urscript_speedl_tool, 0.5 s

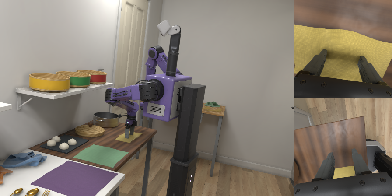R 49 550 2125, 2 100 9, 95 0 -30, 44. L -58 643 1930, -1 100 0, 34 0 94, 79. Base. Camera 1457, 2 18 98, 99 -11 0

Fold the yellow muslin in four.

speedl(in_tool([0.000, 0.000, 0.000, 0.00, 0.00, 0.00]), a=5) # right
rq_move(135) # right
speedl(in_tool([0.000, 0.000, 0.000, 0.00, 0.00, 0.00]), a=5) # left
rq_move(58) # left
set_base([0.000, 0.000, 0.000])
